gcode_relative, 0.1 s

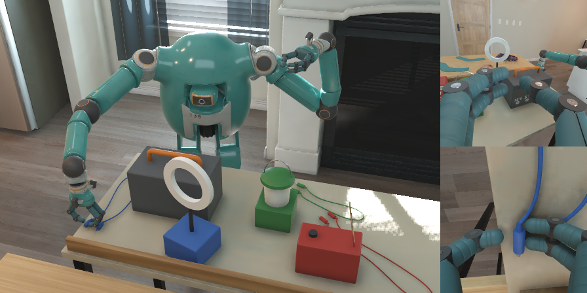R 623 -425 819, 4 3 -100, 36 93 4, 23, tips 0 -20 128, 12 20 130, -12 20 130. L 303 293 1221, 68 -73 -7, -73 -68 4, 13, tips 0 16 145, 12 -14 146, -12 -14 146. Base. Camera 1978 -6 2019, -83 2 -56, 5 100 -3

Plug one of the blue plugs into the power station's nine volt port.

T1 G91 G1 X-0.5 Y-0.3 Z-0.5 A-0.2 B0.2 C0.0 S25.0
T2 G91 G1 X0.0 Y0.0 Z0.0 A0.0 B0.0 C0.0 S13.3
